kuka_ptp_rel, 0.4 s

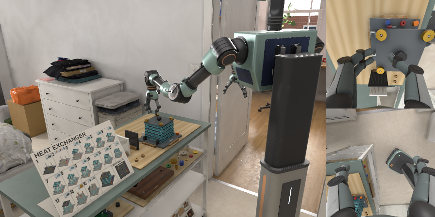R joints 36 -9 77 -9 -113 148, 583 -168 227, -1 0 -100, -83 -56 1, 126, tips 0 -80 143, 12 78 144, -12 79 144. L joints 34 25 66 20 -102 24, 571 440 184, 0 1 -100, -82 -57 -1, 32, tips 0 25 146, 12 -24 147, -12 -24 147. Torso joints 917. Base. Camera -940 847 759, 90 -28 -33, -31 -95 -3

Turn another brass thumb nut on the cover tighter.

L: PTP_REL {A1 -2.27, A2 3.15, A3 1.54, A4 3.56, A5 0.41, A6 -47.85}
